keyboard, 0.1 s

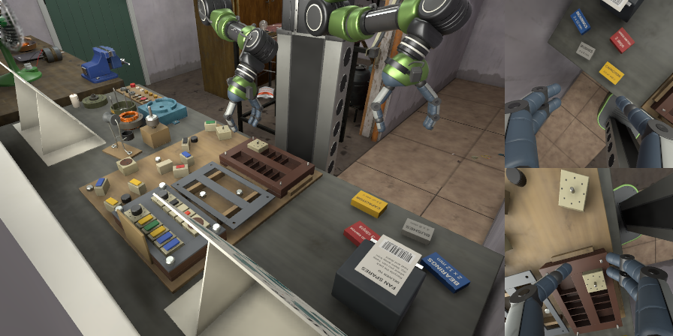R -39 458 867, 0 100 1, 81 -1 58, 50, tips 0 -34 145, 12 33 147, -12 33 147. L 337 342 630, 12 95 -29, -96 19 20, 80, tips 0 49 146, 12 -48 147, -12 -48 147. Base. Camera 558, -2 59 81, 100 3 0

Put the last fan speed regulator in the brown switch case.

R> a15 f1 w16 e4 L> x1
